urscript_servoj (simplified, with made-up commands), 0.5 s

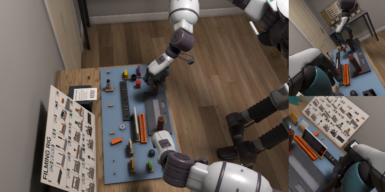R joints 135 51 -115 130 49 -61 78, 642 -106 121, 5 0 -100, 96 26 4, 21, tips 22 35 153, 34 75 154, 9 77 154. L joints 131 69 -104 101 135 -55 -62, 688 287 188, 5 -21 -98, -21 95 -21, 27, tips 22 -34 153, 34 -81 155, 9 -82 155. Torso joints 405. Base. Camera 828 760 1167, -9 -60 -79, -99 13 1
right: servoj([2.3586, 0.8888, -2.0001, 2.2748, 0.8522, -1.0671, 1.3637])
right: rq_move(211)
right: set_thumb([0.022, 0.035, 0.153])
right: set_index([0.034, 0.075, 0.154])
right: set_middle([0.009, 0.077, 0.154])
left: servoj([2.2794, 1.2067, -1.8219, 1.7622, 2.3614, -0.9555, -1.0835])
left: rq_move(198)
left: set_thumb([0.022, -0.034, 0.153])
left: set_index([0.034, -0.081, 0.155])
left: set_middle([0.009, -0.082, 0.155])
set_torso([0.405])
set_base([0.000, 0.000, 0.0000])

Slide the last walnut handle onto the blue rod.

right: servoj([2.3379, 0.8886, -2.0020, 2.2729, 0.8260, -1.0639, 1.3730])
right: rq_move(242)
right: set_thumb([0.022, 0.042, 0.152])
right: set_index([0.033, 0.073, 0.154])
right: set_middle([0.008, 0.073, 0.152])
set_base([0.000, 0.000, 0.0002])
